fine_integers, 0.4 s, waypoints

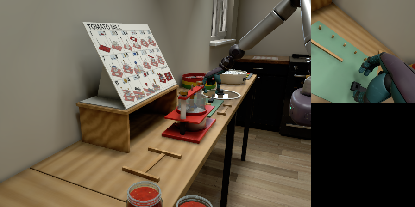R 529 -184 78, -1 0 -100, 100 -1 -1, 42, tips 15 18 124, 24 75 126, 7 75 125, -10 40 66, -21 39 60. Base. Camera 195 1102 395, 44 -85 -29, -89 -46 0
52921,-18407,7802,-22320,-22017,194,4167,1512,1822,12443,2372,7463,12554,650,7514,12510,-984,3988,6575,-2149,3869,5981,0,0,0

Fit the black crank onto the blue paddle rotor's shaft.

53135,-20398,5925,-21076,-23240,10,4152,1456,1804,12463,2368,7458,12556,647,7510,12506,-990,3986,6565,-2127,3866,5990,-14,55,1
